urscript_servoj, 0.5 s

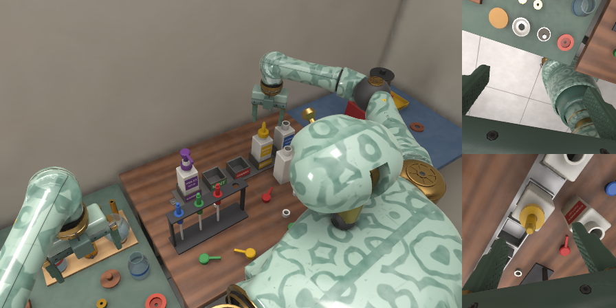R joints 102 44 -95 70 127 -106 110, 590 -336 221, 0 0 -100, -77 -64 0, 75. L joints 116 73 -88 120 152 -130 96, 388 339 329, 0 0 -100, -1 -100 0, 110. Torso joints 305. Base. Camera -65 345 993, 55 -44 -71, -61 -79 2
servoj([1.7820, 0.7652, -1.6662, 1.2227, 2.2219, -1.8581, 1.9213]) # right
rq_move(81) # right
servoj([2.0328, 1.2761, -1.5380, 2.1026, 2.6528, -2.2751, 1.6765]) # left
rq_move(0) # left
set_torso([0.305])
set_base([0.000, 0.000, 0.0000])

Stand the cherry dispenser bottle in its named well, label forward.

servoj([1.6916, 0.9063, -1.4977, 1.4567, 2.2025, -1.9824, 1.0535]) # right
